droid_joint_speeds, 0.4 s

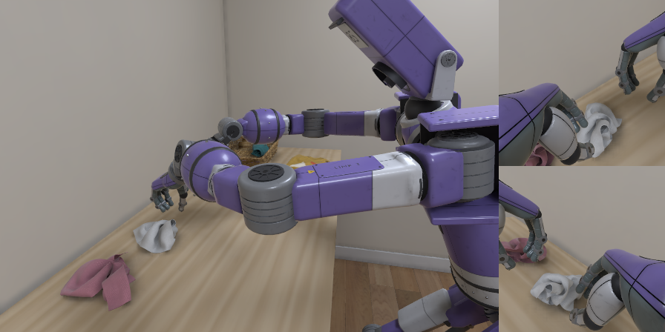R joints 112 31 -83 67 81 -46 23, 706 -93 953, 3 26 -96, 95 29 11, 25, tips 15 27 124, 21 67 125, 4 67 125, -12 67 122. L joints 111 25 -81 71 64 -50 44, 698 34 953, 5 -26 -96, -98 18 -10, 24, tips 15 -27 124, 21 -66 125, 4 -67 125, -12 -67 122. Torso joints 395. Base. Camera 249 784 1333, 28 -91 -30, -96 -28 -3

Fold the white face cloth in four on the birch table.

[0.00, 0.00, 0.00, -0.01, 0.01, 0.00, -0.01, 0.74, 0.000, 0.000, 0.000, 0.000, 0.000, 0.000, 0.000, 0.000, 0.000, 0.000, 0.000, 0.000, 0.00, -0.01, 0.00, -0.01, 0.00, 0.00, -0.01, 0.75, 0.000, 0.000, 0.000, 0.000, 0.000, 0.000, 0.000, 0.000, 0.000, 0.000, 0.000, 0.000, 0.000, -0.002, 0.076, 0.002]
